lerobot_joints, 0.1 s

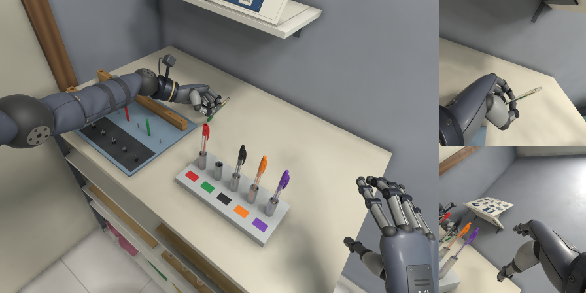R joints 11 61 -39 94 26 38 30, 541 -254 181, 67 60 -43, 32 29 90, 96, tips 15 -12 123, 21 106 124, 4 106 125, -13 107 122, -28 104 102. L joints 40 11 -3 39 78 -50 -7, 711 158 62, 8 -89 -44, -99 -13 8, 0, tips 18 -36 106, 19 -53 108, 7 -44 64, -10 -42 58, -22 -41 52. Torso joints 816. Base. Camera 214 -182 553, 58 38 -72, 61 -79 8
{"right_j1.pos": 11.0, "right_j2.pos": 60.9, "right_j3.pos": -38.9, "right_j4.pos": 93.8, "right_j5.pos": 26.0, "right_j6.pos": 37.6, "right_j7.pos": 29.8, "right_grip.pos": 100, "right_thumb_x.pos": 15.0, "right_thumb_y.pos": -12.1, "right_thumb_z.pos": 123.1, "right_index_x.pos": 21.1, "right_index_y.pos": 105.7, "right_index_z.pos": 124.2, "right_middle_x.pos": 4.0, "right_middle_y.pos": 106.4, "right_middle_z.pos": 125.3, "right_ring_x.pos": -12.5, "right_ring_y.pos": 106.7, "right_ring_z.pos": 121.6, "right_little_x.pos": -28.2, "right_little_y.pos": 104.4, "right_little_z.pos": 102.2, "left_j1.pos": 39.6, "left_j2.pos": 11.0, "left_j3.pos": -3.0, "left_j4.pos": 39.5, "left_j5.pos": 78.5, "left_j6.pos": -49.8, "left_j7.pos": -6.8, "left_grip.pos": 0, "left_thumb_x.pos": 17.5, "left_thumb_y.pos": -35.7, "left_thumb_z.pos": 105.5, "left_index_x.pos": 18.9, "left_index_y.pos": -53.2, "left_index_z.pos": 107.9, "left_middle_x.pos": 6.7, "left_middle_y.pos": -44.0, "left_middle_z.pos": 64.3, "left_ring_x.pos": -9.7, "left_ring_y.pos": -41.9, "left_ring_z.pos": 57.6, "left_little_x.pos": -21.8, "left_little_y.pos": -40.9, "left_little_z.pos": 51.9, "t1.pos": 816.3, "forward.pos": 0.0, "left.pos": 0.0, "turn_left.pos": 0.0}

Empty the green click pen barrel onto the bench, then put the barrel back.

{"right_j1.pos": 10.9, "right_j2.pos": 60.9, "right_j3.pos": -38.9, "right_j4.pos": 93.9, "right_j5.pos": 26.0, "right_j6.pos": 37.7, "right_j7.pos": 29.8, "right_grip.pos": 100, "right_thumb_x.pos": 14.9, "right_thumb_y.pos": -12.0, "right_thumb_z.pos": 123.1, "right_index_x.pos": 21.1, "right_index_y.pos": 105.6, "right_index_z.pos": 124.3, "right_middle_x.pos": 3.9, "right_middle_y.pos": 106.3, "right_middle_z.pos": 125.3, "right_ring_x.pos": -12.6, "right_ring_y.pos": 106.7, "right_ring_z.pos": 121.6, "right_little_x.pos": -28.2, "right_little_y.pos": 104.3, "right_little_z.pos": 102.2, "left_j1.pos": 39.5, "left_j2.pos": 11.0, "left_j3.pos": -3.0, "left_j4.pos": 39.7, "left_j5.pos": 78.4, "left_j6.pos": -49.8, "left_j7.pos": -6.7, "left_grip.pos": 0, "left_thumb_x.pos": 18.1, "left_thumb_y.pos": -39.6, "left_thumb_z.pos": 103.7, "left_index_x.pos": 19.3, "left_index_y.pos": -49.6, "left_index_z.pos": 105.9, "left_middle_x.pos": 6.6, "left_middle_y.pos": -44.1, "left_middle_z.pos": 64.2, "left_ring_x.pos": -9.9, "left_ring_y.pos": -41.3, "left_ring_z.pos": 58.3, "left_little_x.pos": -21.3, "left_little_y.pos": -40.9, "left_little_z.pos": 52.7, "t1.pos": 816.3, "forward.pos": 0.2, "left.pos": 0.0, "turn_left.pos": 0.0}
